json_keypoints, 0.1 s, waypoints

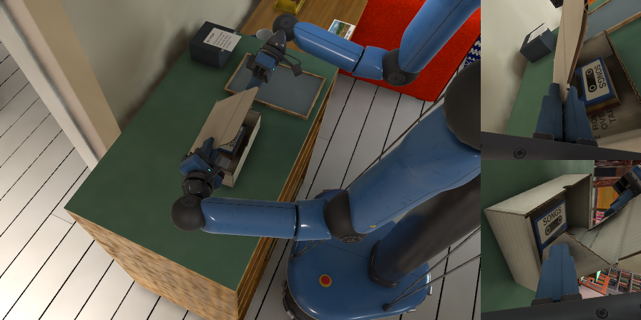R 490 -51 104, 19 86 -48, -9 50 86, 0. L 515 139 127, 21 -93 -30, -70 7 -71, 7. Base. Camera 261 594 903, 19 -49 -85, -93 -36 0
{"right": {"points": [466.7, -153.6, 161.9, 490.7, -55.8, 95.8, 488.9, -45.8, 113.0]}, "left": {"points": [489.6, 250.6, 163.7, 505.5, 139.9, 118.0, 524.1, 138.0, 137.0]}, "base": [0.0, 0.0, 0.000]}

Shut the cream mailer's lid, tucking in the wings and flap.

{"right": {"points": [467.6, -153.3, 162.0, 491.4, -55.5, 95.9, 489.6, -45.4, 113.3]}, "left": {"points": [490.1, 249.4, 162.6, 508.3, 138.7, 118.7, 522.2, 137.2, 133.0]}, "base": [0.1, -0.2, 0.000]}
